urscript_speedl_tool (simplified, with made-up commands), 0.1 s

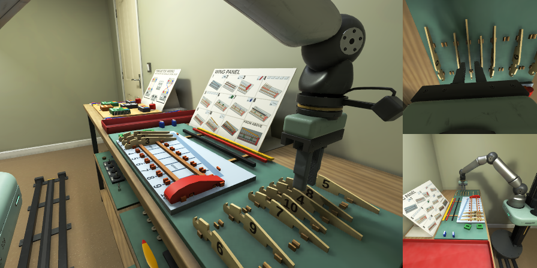R 188 183 312, 0 100 0, -83 0 -56, 21. Camera 250, 0 30 95, 100 -1 0

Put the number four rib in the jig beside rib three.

speedl(in_tool([-0.001, -0.004, 0.041, 0.00, 0.00, 0.00]), a=5)
rq_move(206)
